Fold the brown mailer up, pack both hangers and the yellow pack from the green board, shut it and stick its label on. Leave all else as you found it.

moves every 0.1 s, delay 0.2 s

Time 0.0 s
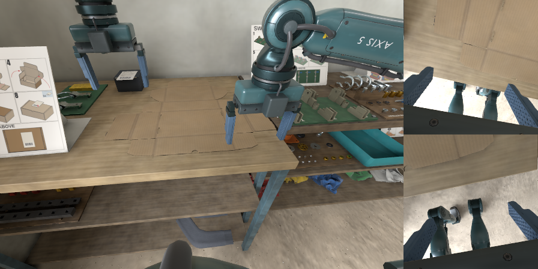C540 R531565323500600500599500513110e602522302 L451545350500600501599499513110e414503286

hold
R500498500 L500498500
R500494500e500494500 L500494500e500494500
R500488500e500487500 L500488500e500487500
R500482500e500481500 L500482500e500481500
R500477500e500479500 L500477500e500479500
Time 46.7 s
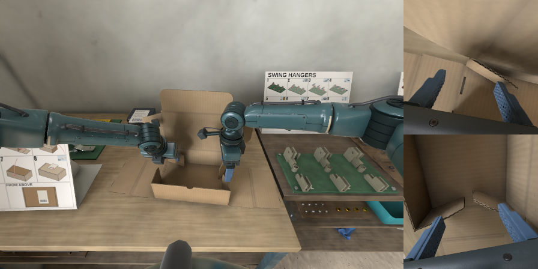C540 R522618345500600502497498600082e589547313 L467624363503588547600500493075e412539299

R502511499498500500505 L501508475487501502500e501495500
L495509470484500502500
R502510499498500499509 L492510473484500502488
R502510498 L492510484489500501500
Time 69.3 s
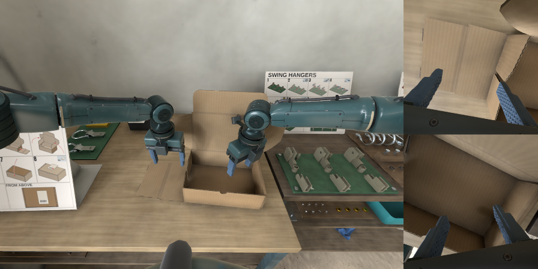C540 R532614342493600504582503557068e601540306 L470615349500600502600500490088e418536300

R498516500502481502505 L477526503499500499512e490512496
R499516500502481502500 L483537502500500499500e496518498
R499516500502481501504e499507500 L487546501500500499500
R498515501502481501500e497505502 L495539501
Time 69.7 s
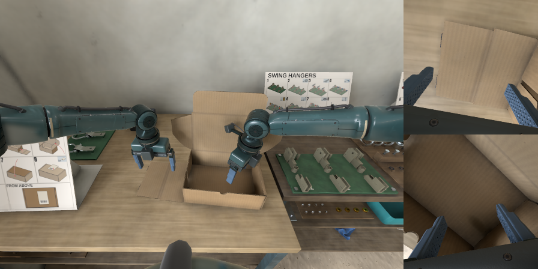C540 R531622342489599504562504578077e601543306 L459625350502600500599498490110e412541298

R498515500502480502505 L499526500
R498516500502481502500 L500514499
R498516501502481502505
R498517502502480501500
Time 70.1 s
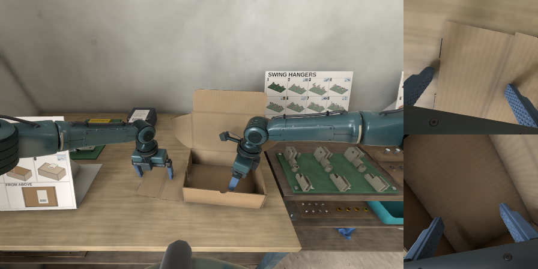C540 R531627342486599503537502593086e601546307 L456636351502600500599498490110e413548299

R498517501502482501500
R498519501501489501500
R499520501
R500513501
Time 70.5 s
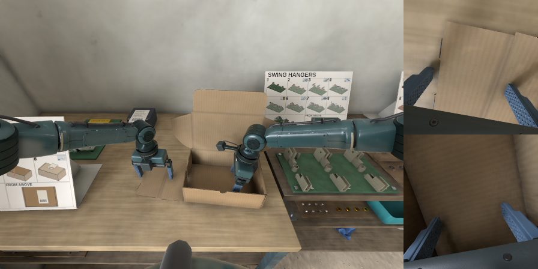C540 R530634342483599502511500599091e600550307 L456636351502600500599498490110e413549299

hold
hold
L501508500
L502506500
L504505500
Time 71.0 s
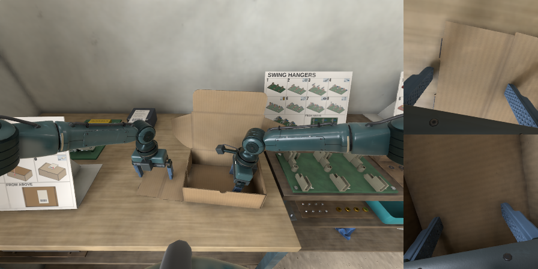C539 R530636343483598502510499600090e599552308 L456636351502600501599498490110e413549299

L507505499500501500489
hold
hold
L503505499499500500500
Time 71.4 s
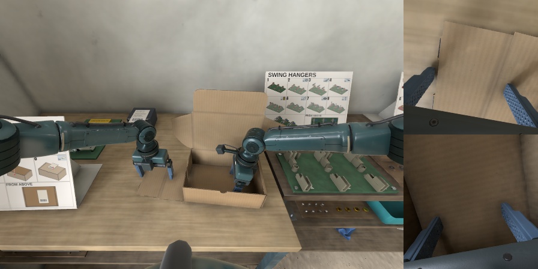C539 R530636342483599502510499600090e600551308 L458636351502600501599498490102e413549299

hold
L503507499
L503509499499500500490
hold
L503510499499500501487
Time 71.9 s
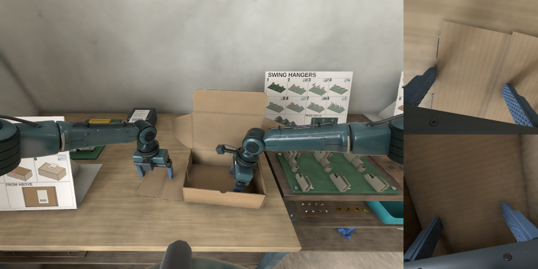C539 R530636342483599502510499600090e599551308 L457636351503600501599498490101e413549299

L505509499500501504500
L506507499500501508500
L506505499501501512500
L506503499501501515491
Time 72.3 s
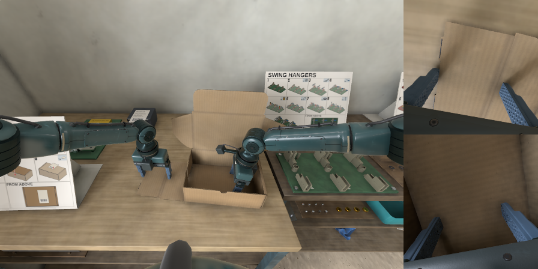C539 R530636343483599502510499600090e600551308 L457636351501600501600499490093e414549299

L507502498501501517500
L509502498501501518500
L509501498501501519500
L510501498501501519494e540498508
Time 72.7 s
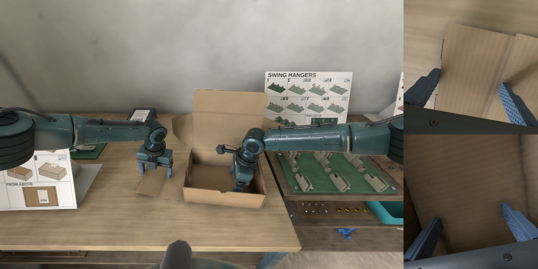C539 R530636343483599502510499600090e600552308 L457634351485599502598515491090e421545302

L510501498501501519500e539504506
L511501498501501519495e537513504
L511502498501501519500e537517502
L511502498501501518496e533518499
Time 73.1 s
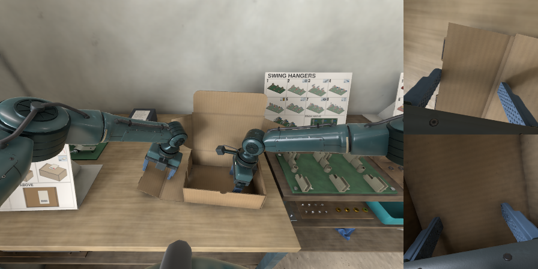C539 R530637343483599502510499600090e599552308 L458631351455589505589545492087e435544305

L511503498501501515500e529520498
L509504498500501511511e520519497
L503504499499501501500
L498502499498501491512
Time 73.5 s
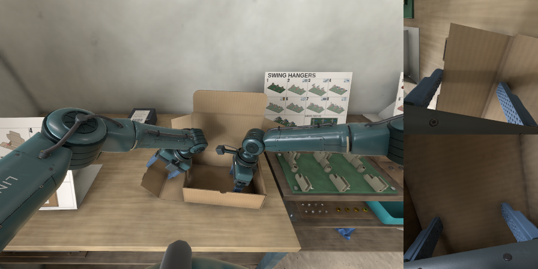C539 R530637342483599502510499600090e599552308 L460628351432573507573568494083e448550305

L496502500497501484500
L494500500497501482495
L491496501498500482500
L490494502498500482488
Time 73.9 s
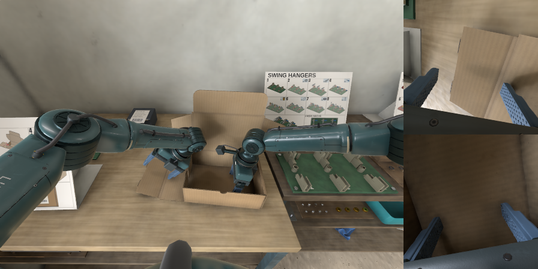C540 R530637342483599502510499600090e599552307 L459627351437578506577563492096e442549305

L490496502497500482500
L489498502497500482487
L487500503498500483500
L487501503498500483483
